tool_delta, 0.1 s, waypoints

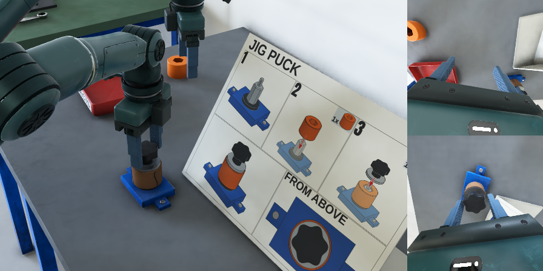R -94 580 749, 0 100 0, 45 0 89, 56. L -25 522 987, 0 100 0, 21 0 -98, 88. Base. Camera 1520, 1 59 81, 100 -2 0

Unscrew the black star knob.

R500499504501499501500 L500500499500500501500 B500501500
